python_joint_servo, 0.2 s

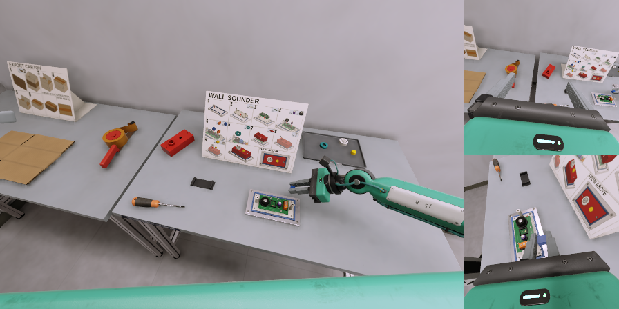R joints 33 71 -63 116 -81 30 -47, 483 -241 88, 30 71 -64, 92 -39 0, 19. L joints 11 55 45 133 -98 95 7, 442 456 474, 83 -25 -50, -30 -95 -2, 110. Torso joints 746. Base. Head -2 49. Camera 131 -3 684, 66 -3 -75, -4 -100 0
right.servo_j([0.570, 1.245, -1.091, 2.027, -1.421, 0.518, -0.828])
right.gripper.move(0.019)
left.servo_j([0.183, 0.966, 0.788, 2.318, -1.716, 1.651, 0.123])
left.gripper.move(0.110)
torso.move(0.746)
base.move(0.000, 0.000, 0.000)
head.move(-0.040, 0.849)

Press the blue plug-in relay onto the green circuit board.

right.servo_j([0.588, 1.181, -1.126, 2.082, -1.555, 0.548, -0.731])
right.gripper.move(0.000)
head.move(-0.041, 0.849)
